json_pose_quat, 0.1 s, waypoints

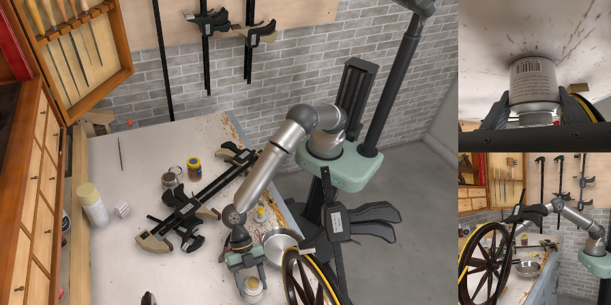R 749 166 45, 34 64 -69, -88 47 0, 60. Base. Camera 1116 402 1012, -54 -49 -69, -67 74 0
{"arm": {"position": [0.749, 0.166, 0.045], "rotation": [0.336, -0.475, 0.787, 0.203], "gripper": 0.060}, "base": [0.000, 0.000, 0.000]}

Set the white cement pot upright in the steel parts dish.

{"arm": {"position": [0.746, 0.161, 0.055], "gripper": 0.040}}
